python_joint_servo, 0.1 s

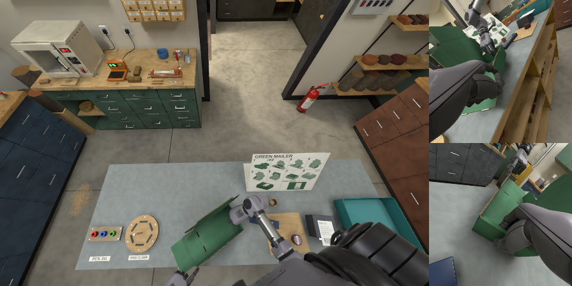R joints -28 -3 101 40 -80 -105, 154 -132 37, -1 9 -100, -6 99 9, 6, tips 15 37 124, 21 57 124, 5 58 124, -12 43 55, -28 40 51. L joints -52 19 112 71 -53 -94, 47 206 76, -2 -20 -98, -36 92 -18, 0, tips 32 -78 95, 27 -111 121, 5 -40 64, -11 -38 59, -27 -36 55. Torso joints 739. Base. Camera 217 -29 973, 41 -21 -89, -46 -89 0
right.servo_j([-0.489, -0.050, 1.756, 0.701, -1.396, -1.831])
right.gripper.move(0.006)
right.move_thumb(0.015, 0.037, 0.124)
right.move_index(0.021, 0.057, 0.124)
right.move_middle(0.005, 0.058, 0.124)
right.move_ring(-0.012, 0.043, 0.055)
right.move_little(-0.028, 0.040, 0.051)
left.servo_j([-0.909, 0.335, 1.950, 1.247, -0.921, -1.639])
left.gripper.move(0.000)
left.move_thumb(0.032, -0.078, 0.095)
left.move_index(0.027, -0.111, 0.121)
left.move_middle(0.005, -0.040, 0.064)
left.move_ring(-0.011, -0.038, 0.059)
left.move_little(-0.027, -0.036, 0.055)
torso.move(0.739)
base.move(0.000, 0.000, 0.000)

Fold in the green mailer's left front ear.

right.servo_j([-0.486, -0.050, 1.745, 0.702, -1.388, -1.835])
right.gripper.move(0.000)
right.move_thumb(0.015, 0.044, 0.122)
right.move_index(0.022, 0.055, 0.123)
right.move_middle(0.005, 0.055, 0.123)
right.move_ring(-0.012, 0.043, 0.056)
right.move_little(-0.028, 0.041, 0.051)
left.servo_j([-0.908, 0.337, 1.950, 1.248, -0.920, -1.639])
left.move_index(0.026, -0.111, 0.121)
left.move_middle(0.005, -0.040, 0.063)
base.move(0.000, 0.001, 0.000)
